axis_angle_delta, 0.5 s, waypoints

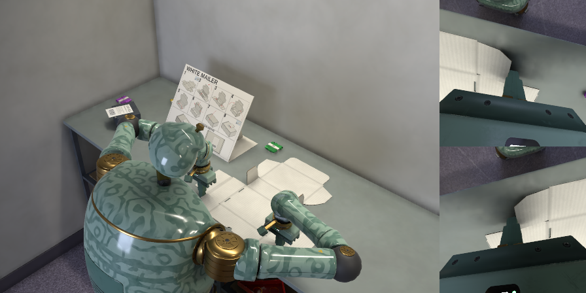R 424 -188 840, 1 3 -100, -1 100 3, 0. L 427 192 841, -1 -2 -100, 1 100 -2, 0. Base. Camera -472 -782 2053, 57 56 -60, 70 -72 -1

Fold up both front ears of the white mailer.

right position: -0.2 5.3 3.3; rotation: 1.00 0.02 0.02 14.8
left position: 0.0 -5.3 3.3; rotation: -1.00 -0.02 0.00 14.7
base: 0.0 0.0 0.0
